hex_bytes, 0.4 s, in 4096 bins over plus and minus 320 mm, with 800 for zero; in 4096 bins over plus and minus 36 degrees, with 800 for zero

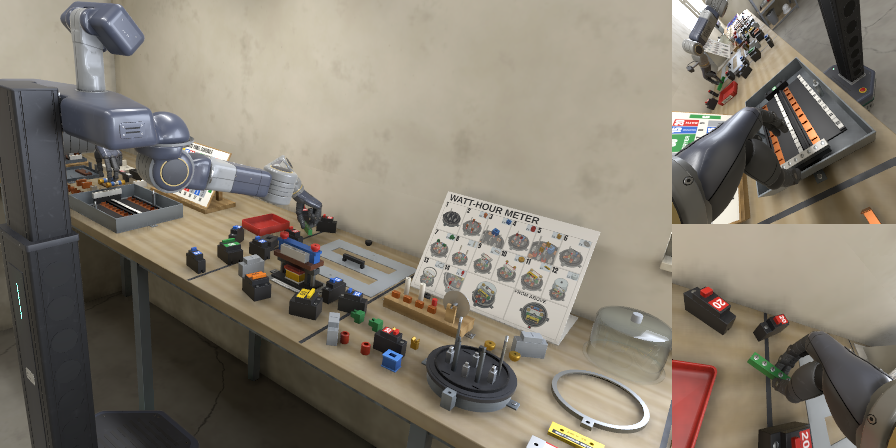R -46 609 1632, 0 100 0, 92 0 39, 8, tips 16 32 124, 23 56 125, 9 54 124, -10 43 56, -22 42 51. L -811 548 1817, -1 100 1, -77 -1 64, 62, tips 15 -9 124, 24 -86 125, 6 -88 125, -10 -40 67, -21 -39 60. Base. Camera 658, 3 34 94, 100 -9 0

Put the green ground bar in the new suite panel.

800800800800800800FFF8008008008008008008008008008008008008008008008028008277A880B7FFB707FF7C080080085E80080085D801800800800800800800800800800
